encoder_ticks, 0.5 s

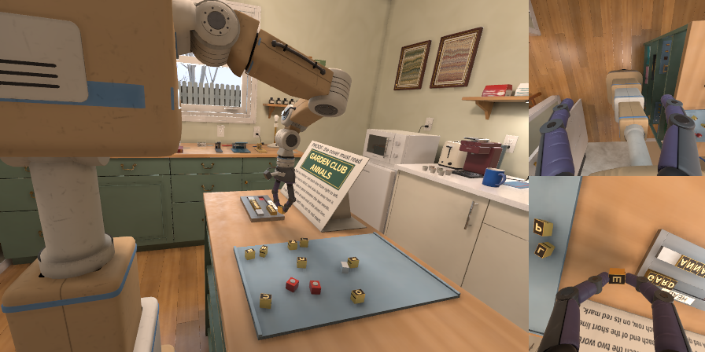R joints -16 73 -4 98 -72 -19 73, 209 -535 81, -1 0 -100, 94 33 -1, 19, tips 0 -18 146, 0 17 146. L joints 123 2 -105 79 -84 34 -106, 400 89 401, 0 0 -100, 0 -100 0, 126, tips 0 75 146, 0 -74 147. Torso joints 694. Base. Camera -535 -234 416, 92 -28 -27, -28 -96 6
1866,2877,1997,3158,1233,1831,2883,19,0,-18,146,0,17,146,3442,2067,854,2942,1097,2439,848,126,0,75,146,0,-74,147,694,0,0,2048

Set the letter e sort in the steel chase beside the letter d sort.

2319,2827,1618,2993,1193,1837,2371,4,0,-8,142,0,3,141,3442,2068,855,2942,1097,2440,848,126,0,75,146,0,-74,147,694,0,0,2048
